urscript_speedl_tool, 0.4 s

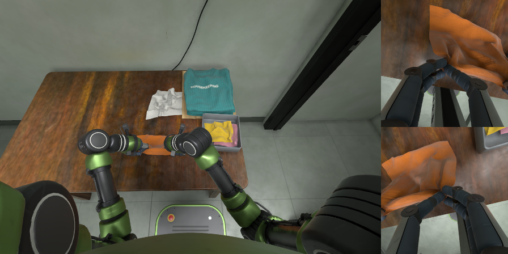R -60 706 287, -5 98 19, 97 9 -22, 0, tips 0 -8 145, 12 4 146, -12 4 147. L -220 705 287, 5 98 20, 97 -9 22, 0, tips 0 8 145, 12 -4 146, -12 -4 147. Base. Head 0 60. Camera 859, 0 87 50, 100 0 0

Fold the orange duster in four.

speedl(in_tool([0.004, -0.001, -0.019, 0.00, 0.03, 0.03]), a=5) # right
rq_move(255) # right
set_thumb([0.000, 0.000, 0.000]) # right
set_index([0.000, 0.000, 0.000]) # right
set_middle([0.000, 0.000, 0.000]) # right
speedl(in_tool([0.005, 0.005, -0.019, 0.00, 0.03, -0.03]), a=5) # left
rq_move(255) # left
set_thumb([0.000, 0.000, 0.000]) # left
set_index([0.000, 0.000, 0.000]) # left
set_middle([0.000, 0.000, 0.000]) # left
set_base([0.000, 0.000, 0.000])
set_head([0.00, 0.00])
